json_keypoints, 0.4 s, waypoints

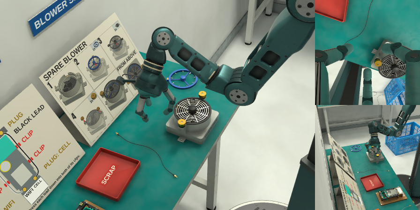R 371 269 177, 0 1 -100, 32 -95 -1, 61, tips 0 -39 152, 33 19 153, -33 19 153. Camera -400 712 1076, 61 -36 -70, -57 -82 -7
{"arm": {"points": [370.3, 267.5, 296.6, 357.8, 306.9, 176.9, 383.4, 230.2, 176.2], "thumb": [0.0, -38.9, 152.5], "index": [33.4, 19.3, 152.5], "middle": [-33.4, 19.3, 152.5]}}

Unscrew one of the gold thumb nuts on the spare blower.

{"arm": {"points": [344.2, 188.1, 285.0, 337.6, 227.3, 164.9, 351.1, 148.0, 165.2], "thumb": [0.0, -39.4, 152.0], "index": [33.3, 19.8, 153.0], "middle": [-33.2, 19.8, 153.0]}}
